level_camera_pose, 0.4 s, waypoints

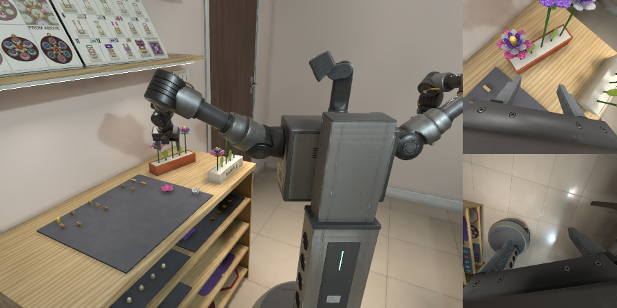R 883 470 1297, 0 100 0, 100 0 1, 110. L -277 489 1251, -3 85 52, 100 2 3, 72. Base. Camera 654, 0 38 92, 100 -1 0
R721618574500600500600500501110 L431622563497585552600502503072 B500500500

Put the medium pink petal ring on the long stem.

R721617574500600500600500500110 L432641539509588547598501479068
